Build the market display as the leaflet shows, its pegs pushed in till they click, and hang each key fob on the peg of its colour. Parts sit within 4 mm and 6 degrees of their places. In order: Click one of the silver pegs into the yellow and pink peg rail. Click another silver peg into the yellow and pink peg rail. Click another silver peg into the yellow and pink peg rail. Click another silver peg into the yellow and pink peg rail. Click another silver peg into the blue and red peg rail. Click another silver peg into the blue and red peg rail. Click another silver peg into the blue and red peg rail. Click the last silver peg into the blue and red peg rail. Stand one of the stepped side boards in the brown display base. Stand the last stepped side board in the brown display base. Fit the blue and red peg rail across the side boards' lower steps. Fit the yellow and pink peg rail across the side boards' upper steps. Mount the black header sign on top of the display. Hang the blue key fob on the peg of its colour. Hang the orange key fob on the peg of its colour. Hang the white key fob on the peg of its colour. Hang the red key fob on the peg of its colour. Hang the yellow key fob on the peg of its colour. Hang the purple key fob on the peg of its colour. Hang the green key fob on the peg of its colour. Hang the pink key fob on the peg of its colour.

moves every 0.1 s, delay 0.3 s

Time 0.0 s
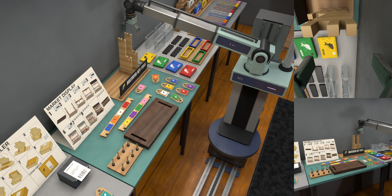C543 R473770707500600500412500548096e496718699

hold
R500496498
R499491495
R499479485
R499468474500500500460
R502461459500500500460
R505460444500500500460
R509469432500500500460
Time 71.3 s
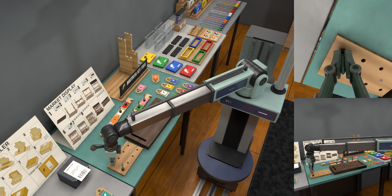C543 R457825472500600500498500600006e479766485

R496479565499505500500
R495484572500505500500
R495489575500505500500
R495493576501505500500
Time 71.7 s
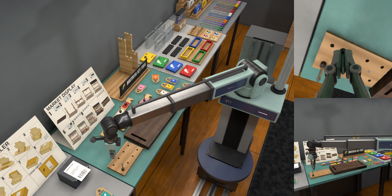C543 R456817481500600500501500600006e479760492

R496496576500505500500
R496498575501505500500
R496500576501506500500
R495503576501507500500
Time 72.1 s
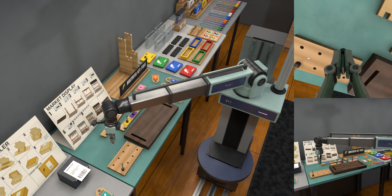C543 R455813504500600499506501600006e478756513

R495508575500508500500
R495513573500508500500
R496517565500508500500
R497520555501508500500
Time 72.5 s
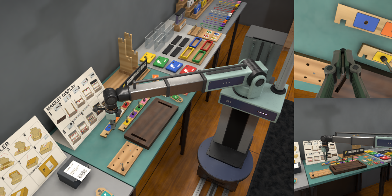C543 R454813527500600499513501599006e478756534

R499520539
R499518526
R499513515
R499509508
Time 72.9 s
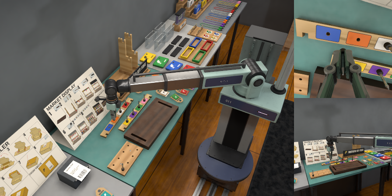C543 R452817548500600499521501598006e477760552

hold
hold
hold
hold
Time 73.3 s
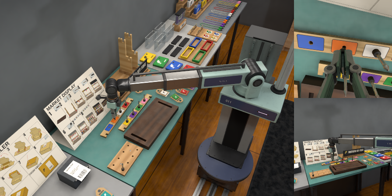C543 R452822555500600500524500597006e477764558

R501501500
hold
R501502500
R501502500
R501503500
R500504500
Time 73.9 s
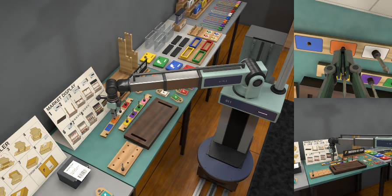C543 R452823555500600500524500597006e477765558

R500505500
R500505500
R500506500
R500507500
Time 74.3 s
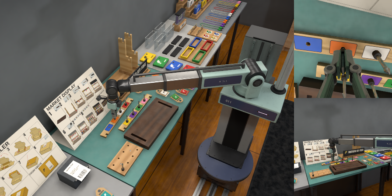C543 R452824555500600500524500597006e477766558

R500509500
R500510500
R500511500
R500512500
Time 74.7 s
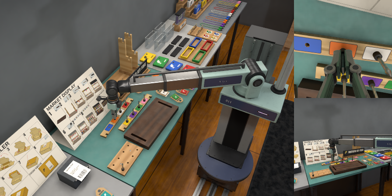C543 R452825555499600500524500597006e477767558

R500514500
R500515500
R500513500
hold
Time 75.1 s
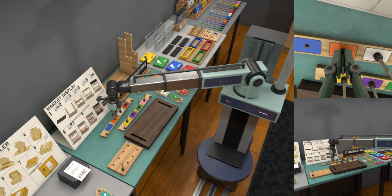C543 R452826555499600500524500597006e477768558

hold
R500506500
R500501500
R501499500
R501499500500500500520
hold
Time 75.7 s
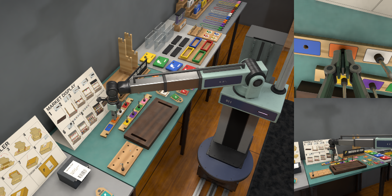C543 R452827555499600500524500597006e477769558

R500499500
hold
R499499500
R500494500
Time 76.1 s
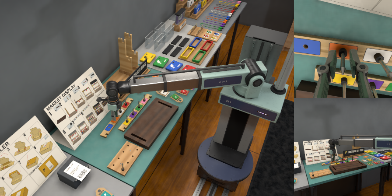C543 R452826555499600500524500597026e477768558

R500486500
R500473500
R500461498
R502455488
R505454474
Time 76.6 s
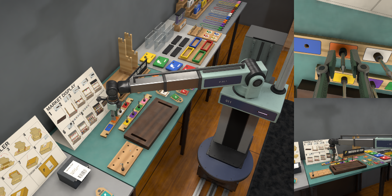C543 R452825555499600500524500597026e477767558

R509460454
R512468439
R514476429
R515482424
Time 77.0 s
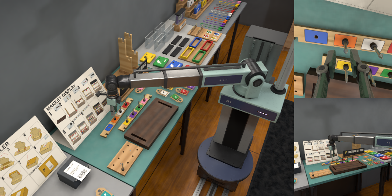C543 R453812553499600500524500597026e478756556

R515486423
R515489422
R515493421
R516495421
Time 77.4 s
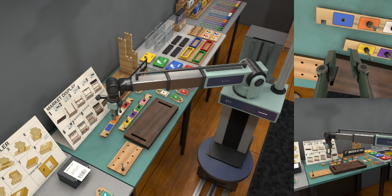C543 R456803533499600500524500597026e481748538

R516499420
R516502421
R516508421
R516514423
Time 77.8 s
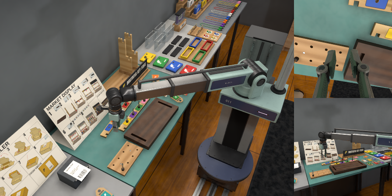C543 R461801508499600500524500597026e485745517

R515520430
R513524440
R510523455
R507519469
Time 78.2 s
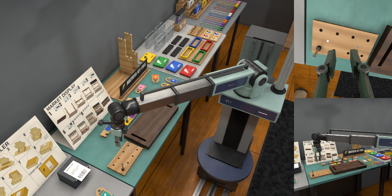C543 R466802484499600500524500597026e489747495

R504514481
R502509490
R501505495
hold
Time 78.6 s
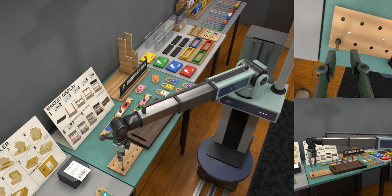C543 R470809468499600500524500597026e491753480

hold
hold
R500505500500500499500
R500511501
